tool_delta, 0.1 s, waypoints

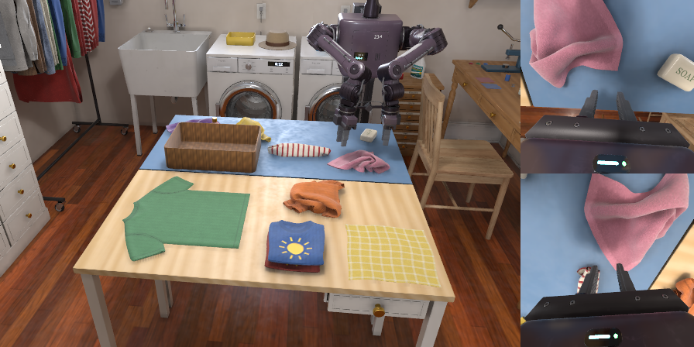R 332 787 1569, -7 100 -2, 26 -1 -96, 33. L 516 794 1595, 1 100 0, 13 0 99, 34. Base. Camera 870, 0 51 86, 100 0 0

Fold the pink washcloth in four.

R485522508498497477500 L524501510501501495495 B500500500
